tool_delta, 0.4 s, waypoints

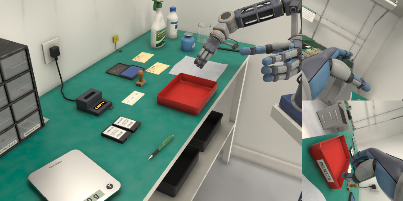R 213 570 1170, -48 87 -11, -32 -29 -90, 31, tips 13 18 104, 18 61 105, 3 61 105, -10 62 102. L 194 243 531, -99 8 -13, -11 19 98, 81, tips 13 10 103, 18 -89 104, 3 -89 105, -11 -90 102. Camera 669, 1 54 84, 100 -1 0

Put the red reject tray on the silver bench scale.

R505492525499499497501t500500500m500500500r500500500 L500500500500500500500
